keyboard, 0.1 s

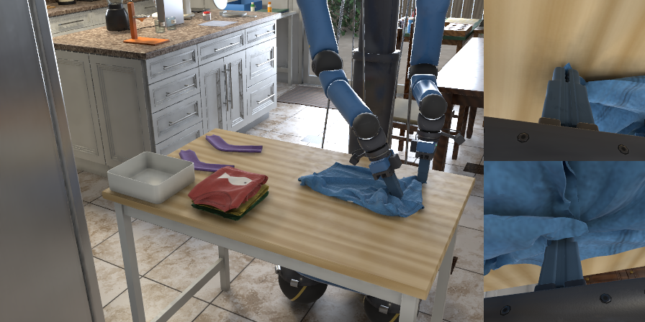R 431 704 1296, 42 88 -20, 50 -3 87, 0. L 538 702 1397, -5 100 -7, -46 -8 -89, 3. Base. Camera 1505, -1 41 91, 100 3 0

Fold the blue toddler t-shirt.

R> a3 r10 w2 z15 L> x3
